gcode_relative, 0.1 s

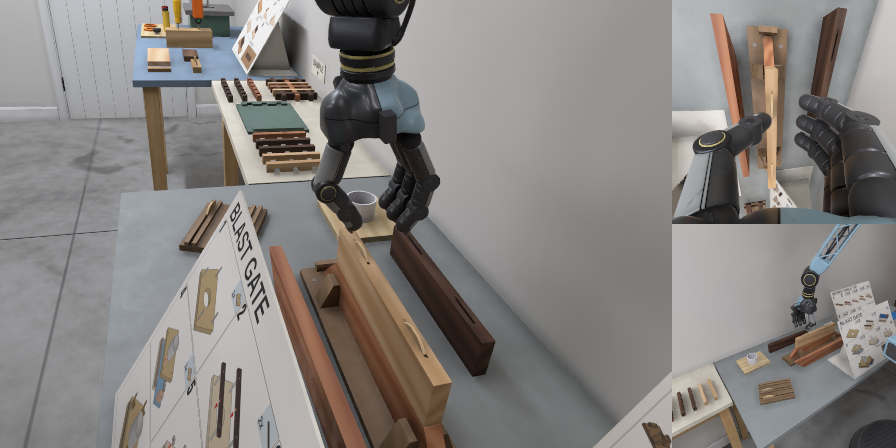R 584 358 993, 16 4 -99, 97 19 17, 33, tips 0 -29 176, 30 27 178, 0 27 178, -30 27 178. Camera 454 -214 1305, 12 86 -50, 99 -10 8

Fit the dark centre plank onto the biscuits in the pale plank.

G91 G1 X17.0 Y5.8 Z-8.4 A0.0 B-0.4 C-0.5 S34.0
